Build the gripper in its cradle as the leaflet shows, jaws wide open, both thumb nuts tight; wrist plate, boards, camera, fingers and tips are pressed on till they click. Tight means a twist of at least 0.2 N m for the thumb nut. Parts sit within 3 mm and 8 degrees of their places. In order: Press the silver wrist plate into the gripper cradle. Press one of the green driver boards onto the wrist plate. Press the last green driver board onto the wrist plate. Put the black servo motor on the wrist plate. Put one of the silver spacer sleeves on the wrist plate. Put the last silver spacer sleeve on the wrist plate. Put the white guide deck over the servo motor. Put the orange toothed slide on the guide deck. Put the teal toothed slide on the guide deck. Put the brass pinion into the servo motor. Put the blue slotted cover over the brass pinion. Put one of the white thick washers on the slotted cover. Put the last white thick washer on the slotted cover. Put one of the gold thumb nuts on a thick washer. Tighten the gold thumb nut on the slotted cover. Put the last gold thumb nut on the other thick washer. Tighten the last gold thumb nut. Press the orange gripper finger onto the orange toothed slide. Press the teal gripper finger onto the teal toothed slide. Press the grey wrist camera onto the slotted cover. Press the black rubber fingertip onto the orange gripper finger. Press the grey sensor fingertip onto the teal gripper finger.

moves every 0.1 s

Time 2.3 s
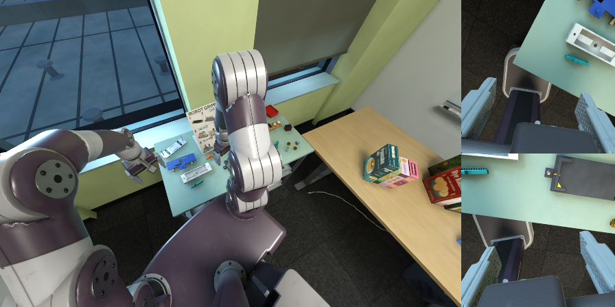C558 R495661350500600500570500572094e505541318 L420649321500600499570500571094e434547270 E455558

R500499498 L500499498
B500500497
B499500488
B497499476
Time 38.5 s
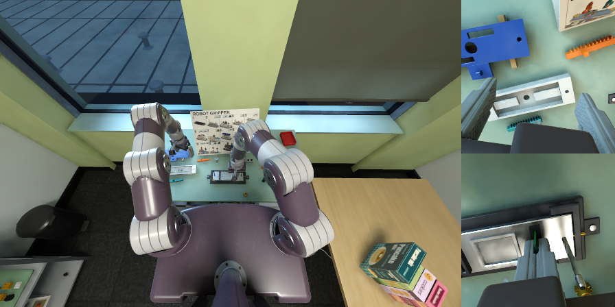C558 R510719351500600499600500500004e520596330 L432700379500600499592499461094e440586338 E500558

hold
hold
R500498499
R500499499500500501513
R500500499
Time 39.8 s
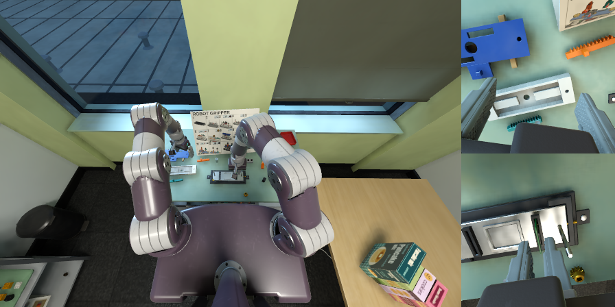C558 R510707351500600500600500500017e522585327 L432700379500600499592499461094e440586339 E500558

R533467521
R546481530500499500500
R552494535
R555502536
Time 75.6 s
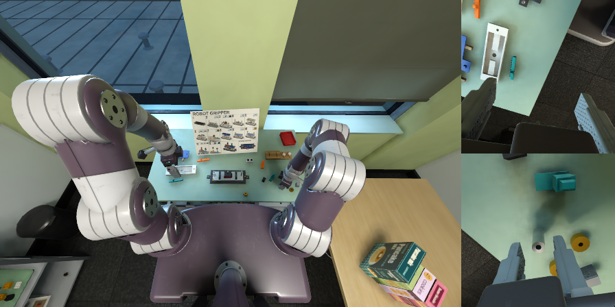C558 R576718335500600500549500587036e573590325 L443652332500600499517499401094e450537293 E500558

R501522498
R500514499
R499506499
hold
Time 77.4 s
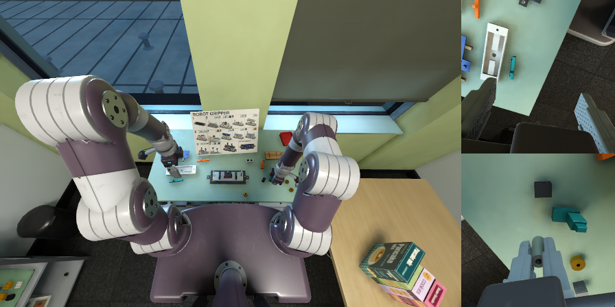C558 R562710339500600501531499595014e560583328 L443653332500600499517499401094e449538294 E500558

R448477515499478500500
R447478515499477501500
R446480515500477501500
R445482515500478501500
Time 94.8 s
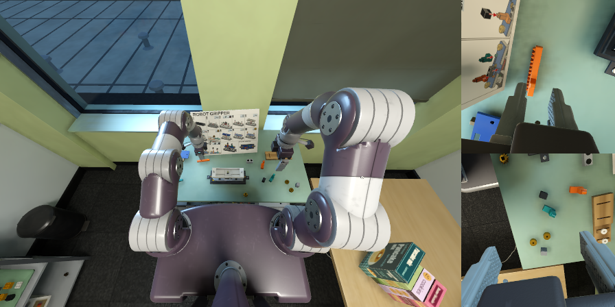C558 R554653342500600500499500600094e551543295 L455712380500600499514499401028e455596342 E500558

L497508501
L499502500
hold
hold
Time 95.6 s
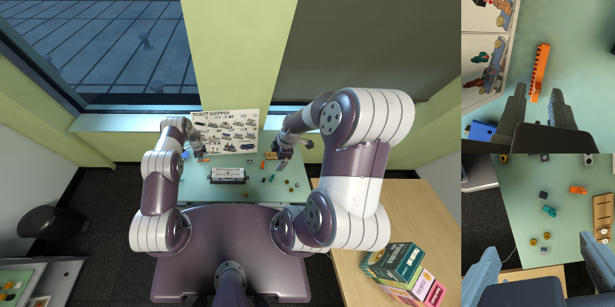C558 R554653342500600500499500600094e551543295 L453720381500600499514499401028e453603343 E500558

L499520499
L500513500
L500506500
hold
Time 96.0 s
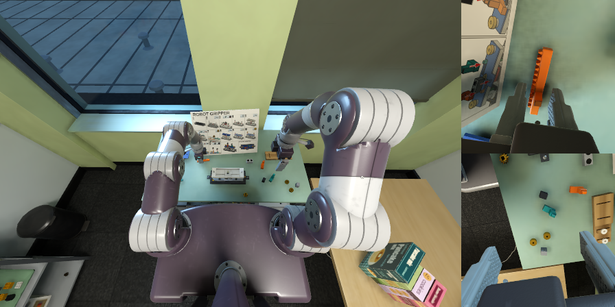C558 R554653342500600500499500600094e551543295 L452726381500600499514499401028e453609343 E500558

hold
L500499499500500500472
hold
hold
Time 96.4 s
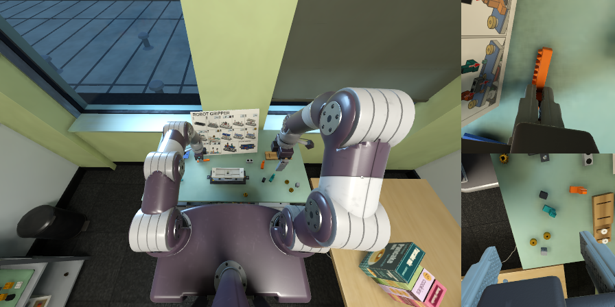C558 R554653342500600500499500600094e551543295 L452726381500600499514499401007e453610343 E500558

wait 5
L500498499
hold
hold
hold
L501492499
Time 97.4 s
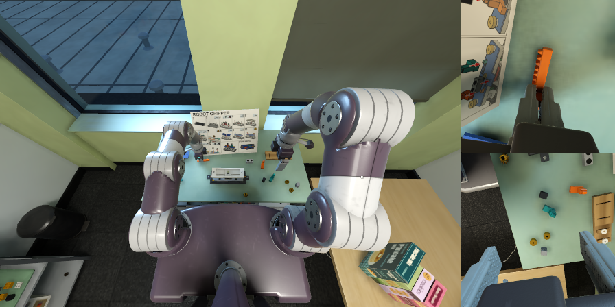C558 R554653342500600500499500600094e551543295 L452726381500600499514499401007e453609343 E500558

L502484498
L505475495500501500500
L509469490500502500500
L517463481500503500500
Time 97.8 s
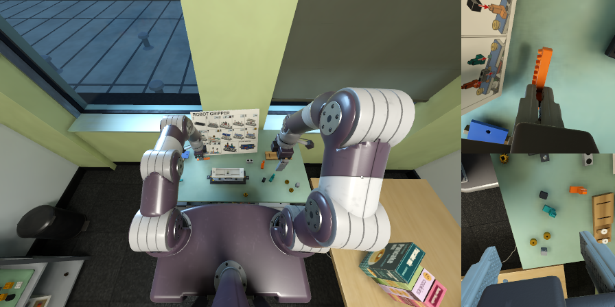C558 R554653341500600500499500600094e551543295 L455716379499600500513500401007e454599342 E500558

L526461473499504500500
L532464467499505500500
L536468463499505500500
L539474460499505499500
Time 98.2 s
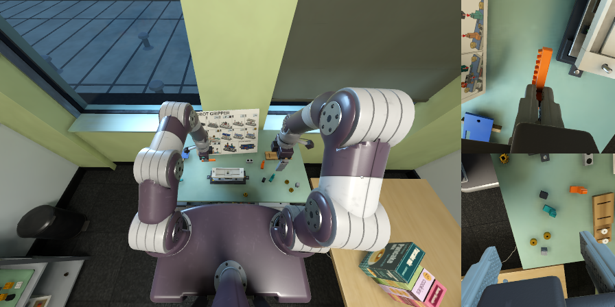C558 R554653342500600500499500600094e551543296 L467701367499600501506501400007e463581336 E500558

L540480459499504499500
L538488460499504499500
L536496463499504500500
L527508472
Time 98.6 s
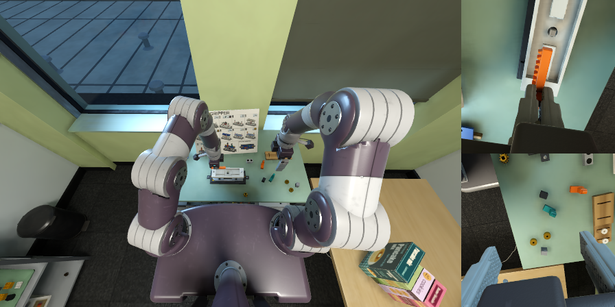C558 R553653342500600500499500600094e551543296 L483696351499600501500501400007e475573328 E500558

L518517482499501499500
L508519490
L502515496
L500508499
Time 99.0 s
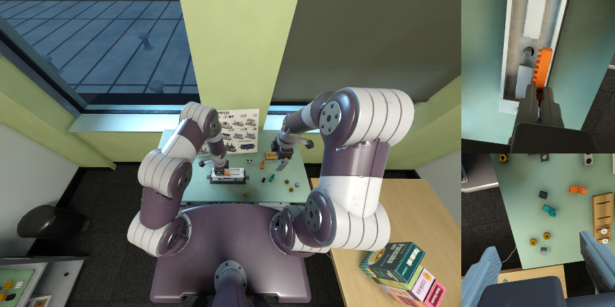C558 R553653342500600500499500600094e551543296 L487703347500600500499500400007e480578329 E500558

hold
hold
hold
L499499499
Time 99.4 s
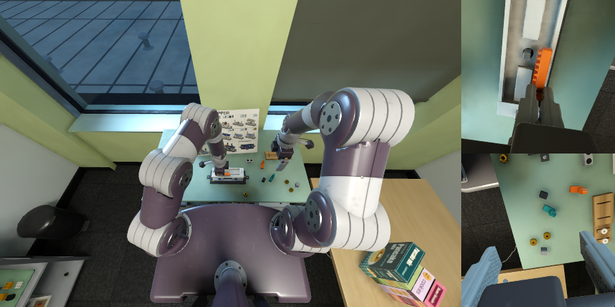C558 R553653342500600500499500600094e551543296 L487704347500600500499500400007e480579329 E500558

hold
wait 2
L499502499
L498504499
L498504499
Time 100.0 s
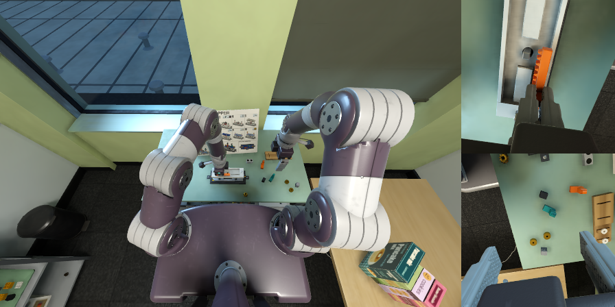C558 R553653342500600500499500600094e551543296 L487705346500600500499500400007e480580330 E500558

L500502499
L501502499
L501502499
L500503499
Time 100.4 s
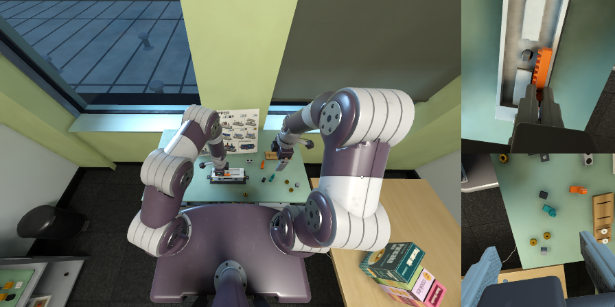C558 R553653342500600500499500600094e551543296 L487706346500600500499500400007e480581330 E500558

L499505499
L499506499
L499506499
hold
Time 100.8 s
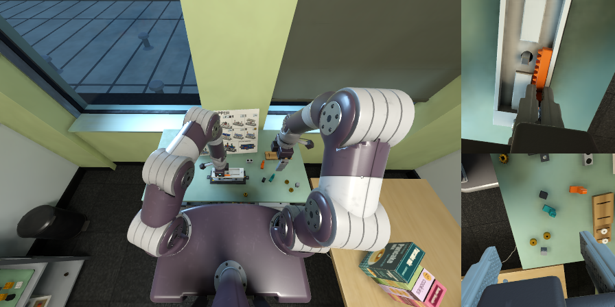C558 R553653342500600500499500600094e551543296 L487709347500600500499500400007e480583331 E500558

hold
hold
L499501499500500500513
hold
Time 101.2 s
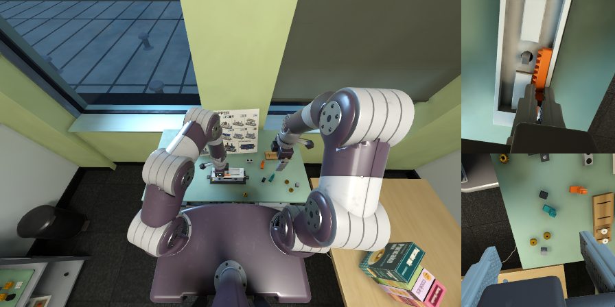C558 R553653342500600500499500600094e551543296 L487709347500600500499500400020e480583331 E500558

hold
L500499500
L500497499
L500490499
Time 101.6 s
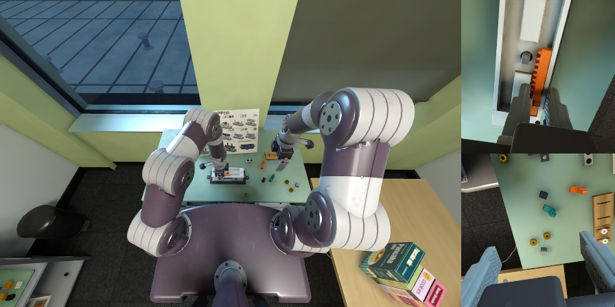C558 R553653342500600500499500600094e551543296 L487708346500600500499500400020e481583331 E500558

L498483499500498500500
L488479498500489500500
L477480498500478500500
L467486498500468500500
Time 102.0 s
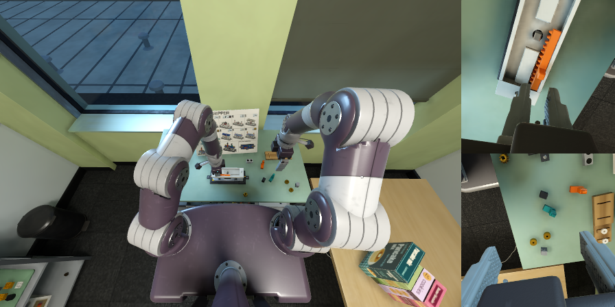C558 R553653342500600500499500600094e550543296 L481700346500600500521500402020e476576329 E500558

L462493498500461500500
L462498498500458500500
L463500498500456500508
L464501498500455500500
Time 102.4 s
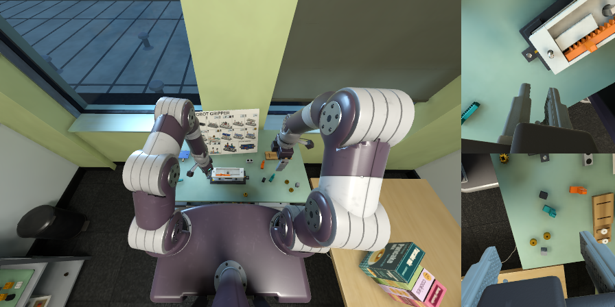C558 R554653342500600500499500600094e551543296 L466700346500600500574500432020e464574330 E500558

L465502497499455500500
L467502497499454500500
L468503497500454501500
L468504497500454501500
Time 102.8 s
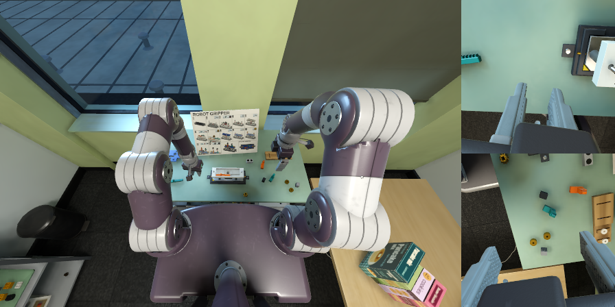C558 R554653342500600500499500600094e551543296 L452701345500600499600500493028e453575331 E500558

L468504498500454500500
L469504499500454500500
L469505498500455501500
L468506498500456501500
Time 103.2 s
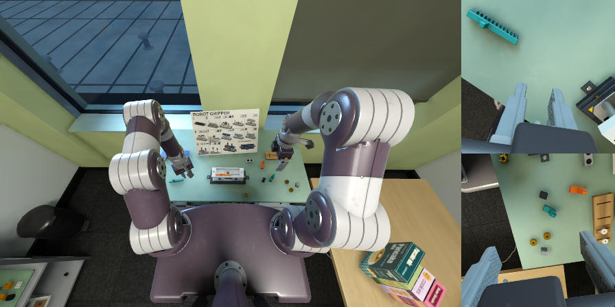C558 R554653342500600500499500600094e551543296 L439703344500600499582500557028e442577331 E500558

L467506498501455501500
L466506498501455500500
L466507498500457500500
L465509498500459500500
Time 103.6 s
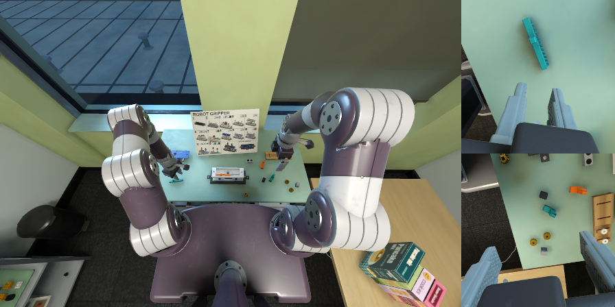C558 R554653342500600500499500600094e551543296 L424707344501600499531501595028e431580330 E500558

L465510498500462501500
L468510498500468501500
L474511498500476501500
L483512498501485501500
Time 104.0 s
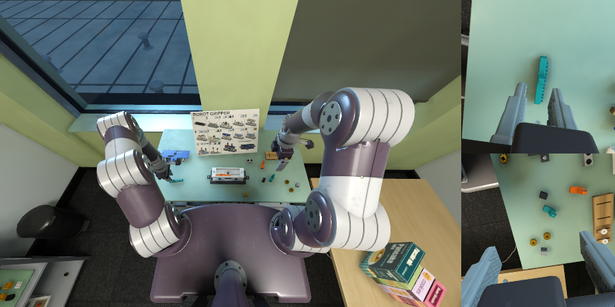C558 R554653342500600500499500600094e551543296 L412712343501600499488501599028e421586328 E500558

L492510499501493501500
L498506499
hold
hold
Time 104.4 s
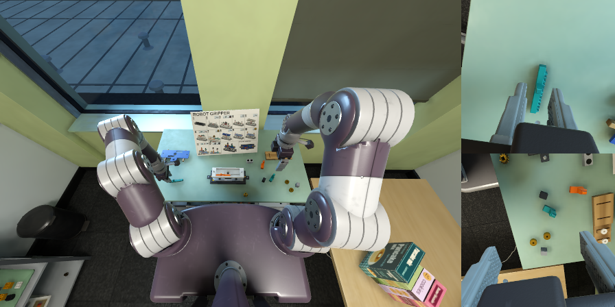C558 R554653342500600500499500600094e551543296 L411714343500600500485500599028e419589328 E500558

L501499499500500500500
hold
hold
L504504502
L508510504
